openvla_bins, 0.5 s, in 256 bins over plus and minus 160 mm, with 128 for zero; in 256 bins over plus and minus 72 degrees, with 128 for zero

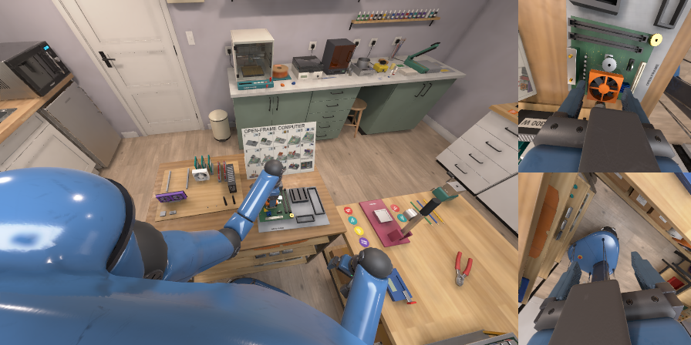R 318 384 649, 0 62 79, 82 45 -36, 94. L 58 124 855, 0 62 79, 12 78 -61, 68. Base. Head 20 52. Camera 1703, 0 -61 -79

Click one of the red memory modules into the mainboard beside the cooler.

128 128 128 128 128 128 255 79 77 128 128 108 103 61 128 128 128 128 128
